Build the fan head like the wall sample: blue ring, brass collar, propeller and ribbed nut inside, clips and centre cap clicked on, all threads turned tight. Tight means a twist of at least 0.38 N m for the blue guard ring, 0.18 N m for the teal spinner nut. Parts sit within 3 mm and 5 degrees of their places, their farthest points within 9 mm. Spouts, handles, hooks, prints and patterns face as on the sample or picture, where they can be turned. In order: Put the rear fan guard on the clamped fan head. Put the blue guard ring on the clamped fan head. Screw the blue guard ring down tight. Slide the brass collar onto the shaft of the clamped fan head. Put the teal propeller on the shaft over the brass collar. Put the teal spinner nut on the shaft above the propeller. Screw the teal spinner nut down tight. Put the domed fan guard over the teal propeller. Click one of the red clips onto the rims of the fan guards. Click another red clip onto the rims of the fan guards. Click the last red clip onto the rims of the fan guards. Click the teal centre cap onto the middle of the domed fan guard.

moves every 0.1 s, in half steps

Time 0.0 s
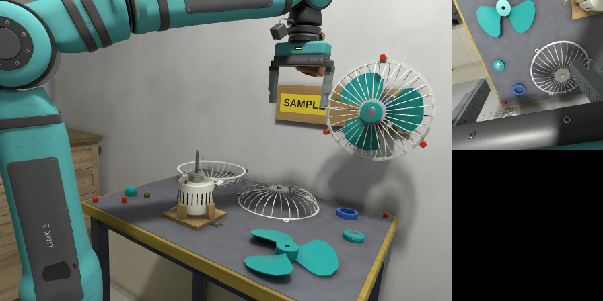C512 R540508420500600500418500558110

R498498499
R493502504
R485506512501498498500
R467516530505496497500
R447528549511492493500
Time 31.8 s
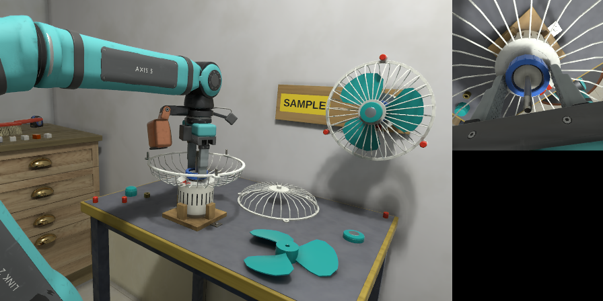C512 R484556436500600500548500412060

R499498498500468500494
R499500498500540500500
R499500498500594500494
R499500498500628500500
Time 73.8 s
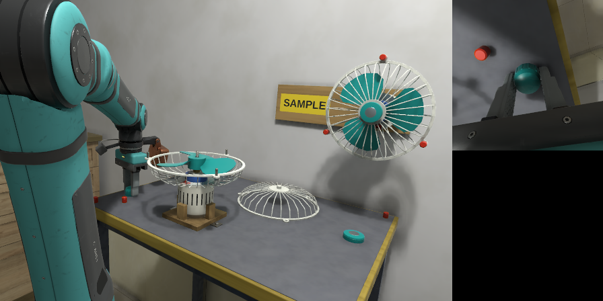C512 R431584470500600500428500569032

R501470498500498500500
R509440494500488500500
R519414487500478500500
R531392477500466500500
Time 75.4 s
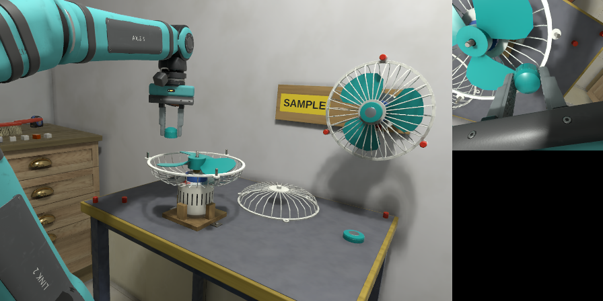C512 R467533447499600501401499490032

R590480441499454498500
R581504447498454499500
R569526455498458499500
R544542472498472499500
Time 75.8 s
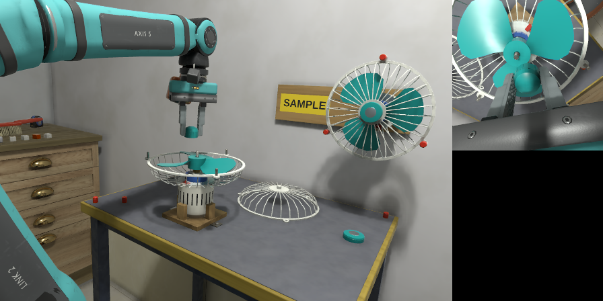C512 R481532438499600500407499464032

R523542486499486498500
R507530494
hold
hold
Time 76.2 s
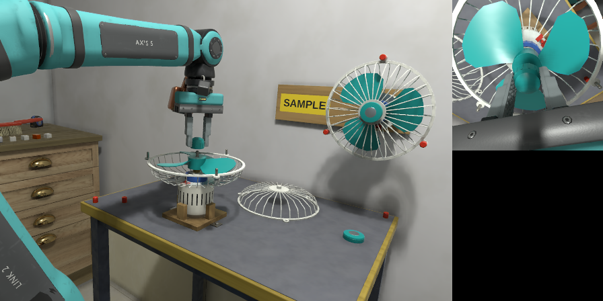C512 R484538436500600500409500458032

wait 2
R500500500
R502502499
R502508499
R500512500
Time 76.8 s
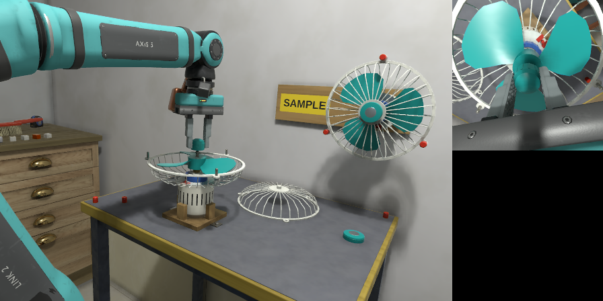C512 R484539436499600500409500459032

R499514498
R499514498
hold
hold
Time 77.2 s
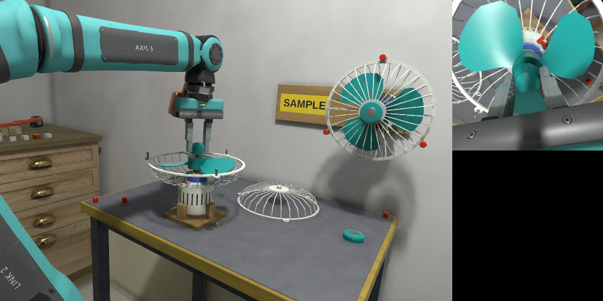C512 R484541436500600500409500459032

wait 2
R498504501
R498508501
R500508500499506498500
R499504498499520498500
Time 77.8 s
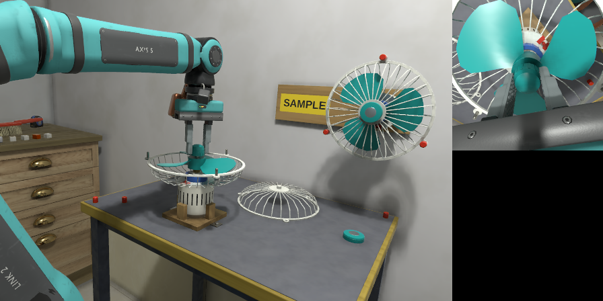C512 R484542436500600500409500459032

R499500498500556500500
R499500498500592500500
R499500498500620500500
R499500498500632500500
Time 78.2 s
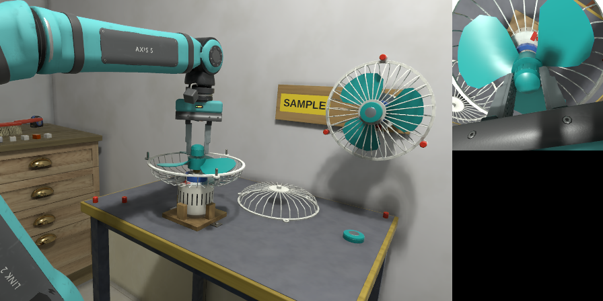C512 R484542436500600500400500501032

R499500498499636498500
R498500499500636500500
R498500499500634500500
R498500499500634500500
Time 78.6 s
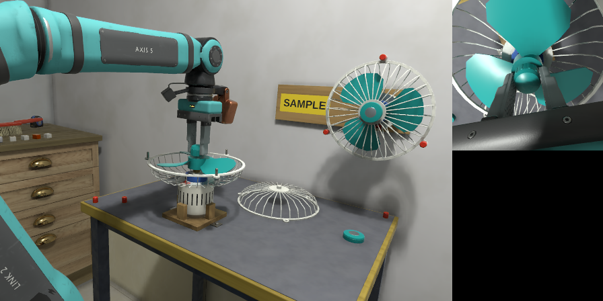C512 R484542436500600500430500571032

R498500499500634500500
R498500499500636500500
R498500499498636501500
R498500501498636501500
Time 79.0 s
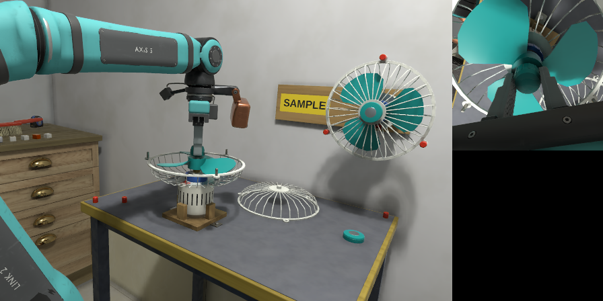C512 R484542436500600500501500600032

R498500501500634500500
R498500501500634500500
R498500501500634500500
R498500501501636502500
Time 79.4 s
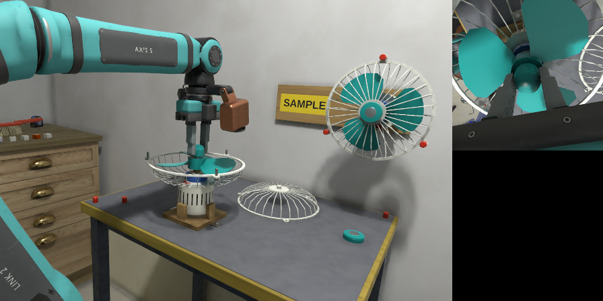C512 R484542436500600500571500570032

R498500501501636502500
R498500501501636502500
R498500501501634502500
R498500501501628502500
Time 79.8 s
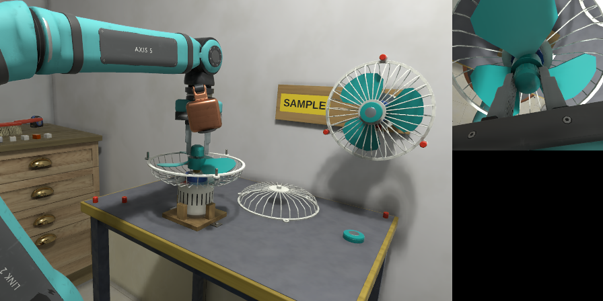C512 R484542436500600500600500499032

R498500501501592502500
hold
hold
hold
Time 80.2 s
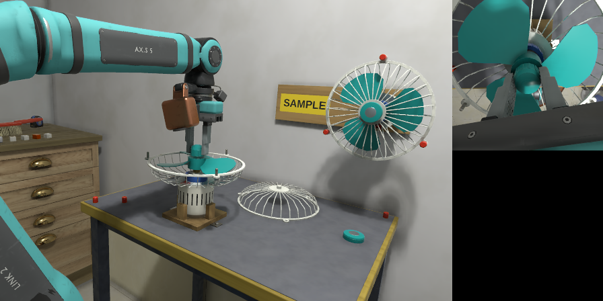C512 R484542436500600500592500460032

hold
R498500501500494500512
R498500501500482500500
R498500501500442500500
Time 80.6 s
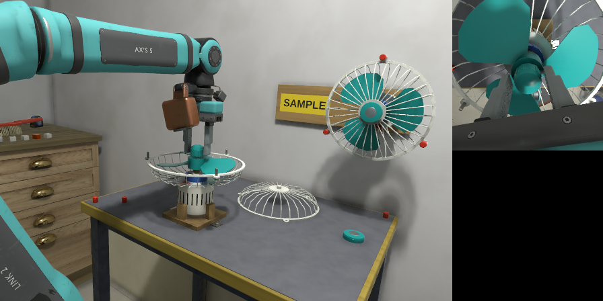C512 R484543436500600500593500463044

R500498500501402502500
R500498500501372502500
R500498500500362500500
R499498498500358500500
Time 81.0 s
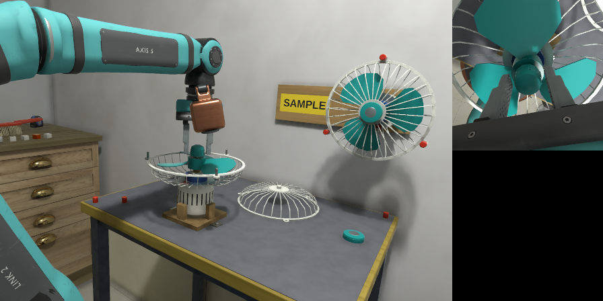C512 R484543436500600500597501525044

R499498498502358499500
R499498498500358500500
R499498498502358499500
R499498498500358500500
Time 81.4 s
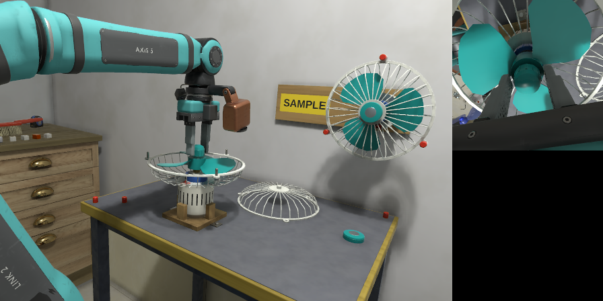C512 R484543436500600500547500588044

R499498498502358499500
R498498501500358500500
R498498501502358499500
R499498498500358500500
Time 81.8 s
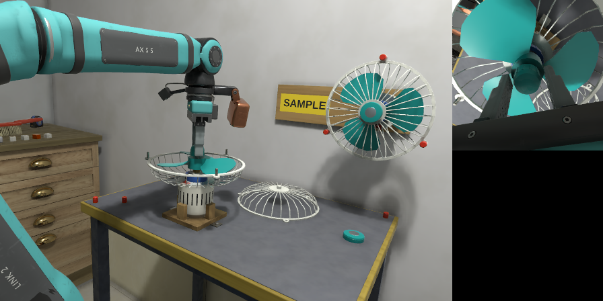C512 R484542436500600500467500595044

R499500498502358499500
R499500498500358500500
R500500500500358500500
R500498500500358500500
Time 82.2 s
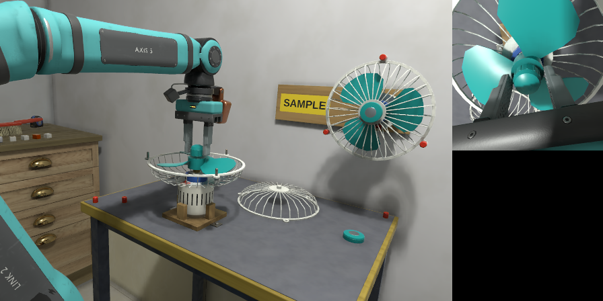C512 R484543436500600500408500540044

R500498500500358500500
R499498498500358500500
R499498498500358500500
R499498498501358502500
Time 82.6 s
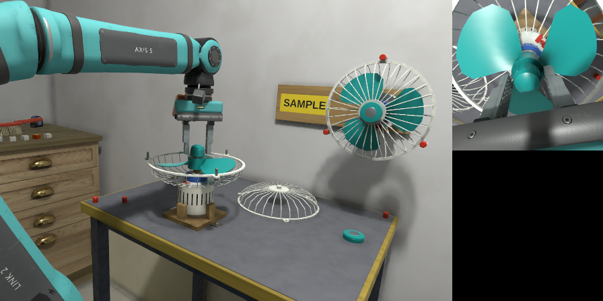C512 R484543436501600500405501469044

R500498500501358502500
R500498500500358500500
R500500500500356500500
R499500498500356500500
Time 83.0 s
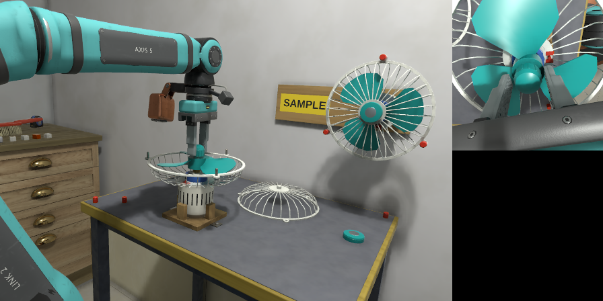C512 R484543436500600500468501405044

R499498498500358500500
R500498500500358500500
R498498501500366500493
R500500500500410500500
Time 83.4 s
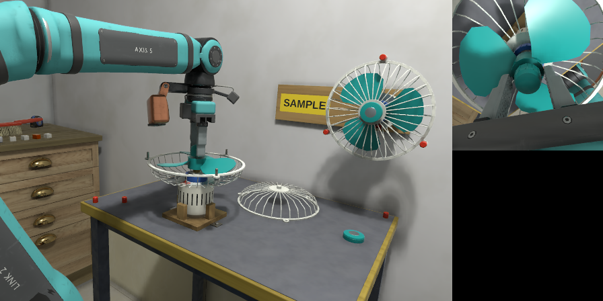C512 R484543436500600501547501412037

R499498498499468498493
R499498498499540498500
R498498499498594499493
R498498499498628501500
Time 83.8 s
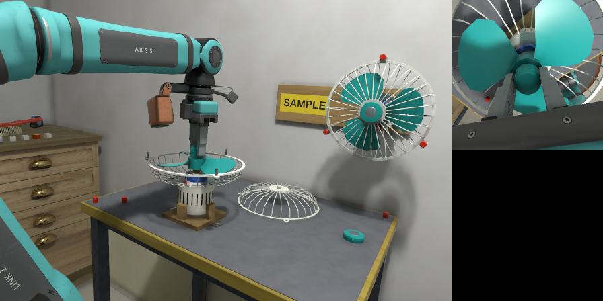C512 R484543436500600501544501410033

R498498499498640501493
R498498501500644500500
R498498501500644500500
R498498501500644500500
